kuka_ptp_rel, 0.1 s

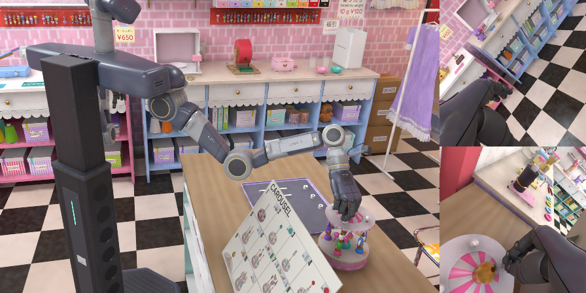R joints 77 60 -12 51 -24 -94 61, 174 -797 182, 0 0 -100, -71 -70 0, 0, tips 16 44 124, 24 51 126, 7 50 125, -10 42 58, -21 42 52. L joints 21 27 11 122 1 -112 -9, 411 369 218, 0 0 -100, -92 -39 1, 96, tips 15 12 123, 21 -106 124, 4 -106 125, -13 -107 122, -28 -104 102. Torso joints 616. Base. Camera -817 -964 858, 76 47 -44, 54 -84 3

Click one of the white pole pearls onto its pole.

R: SET_thumb({thumb_x 0.0, thumb_y -2.2, thumb_z 1.0})
R: SET_index({index_x 0.2, index_y 1.3, index_z 0.5})
R: SET_middle({middle_x 0.0, middle_y 1.1, middle_z 0.7})
